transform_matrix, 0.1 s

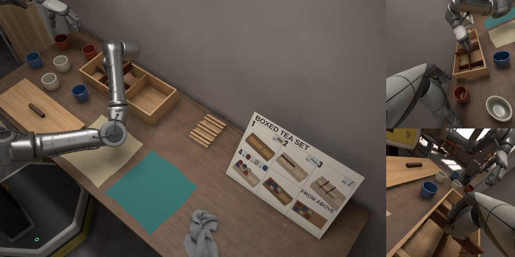R 628 -102 104, -1 3 -100, -32 95 3, 1, tips 17 39 134, 26 59 135, 6 56 135, -11 46 60. L 599 221 203, 0 0 -100, -64 77 0, 104, tips 9 10 133, 25 -112 135, 6 -113 135, -11 -113 131. Base. Camera 181 -1182 1300, 36 43 -83, 75 -66 -2
right matrix: -0.948 -0.319 -0.011 0.628 -0.319 0.947 0.029 -0.102 0.001 0.031 -1.000 0.104; gripper: 0.001; thumb: 0.017 0.039 0.134; index: 0.026 0.059 0.135; middle: 0.006 0.056 0.135; ring: -0.011 0.046 0.060
left matrix: -0.768 -0.640 0.002 0.599 -0.640 0.768 -0.004 0.221 0.001 -0.004 -1.000 0.203; gripper: 0.104; thumb: 0.009 0.010 0.133; index: 0.025 -0.112 0.135; middle: 0.006 -0.113 0.135; ring: -0.011 -0.113 0.131
base: 0.000 0.000 0.000

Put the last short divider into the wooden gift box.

right matrix: -0.947 -0.320 -0.011 0.629 -0.320 0.947 0.029 -0.102 0.001 0.031 -1.000 0.096; gripper: 0.000; thumb: 0.013 0.052 0.130; index: 0.025 0.055 0.134; middle: 0.006 0.048 0.130; ring: -0.011 0.045 0.061
